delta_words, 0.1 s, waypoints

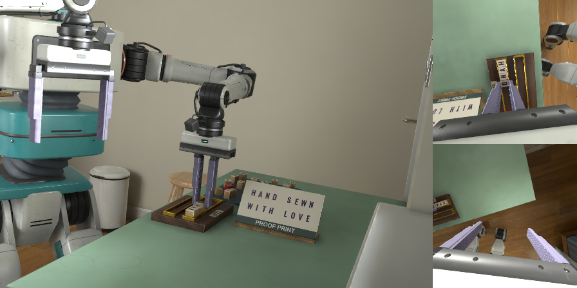R -262 191 1004, 0 100 0, -73 0 -68, 128. L 5 367 1255, 0 100 0, -93 0 37, 21. Base. Camera 418, 2 17 98, 99 -11 0

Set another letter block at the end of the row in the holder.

R right 0 L right 1 down 2 near 2 ccw 1 close 21 B500500500
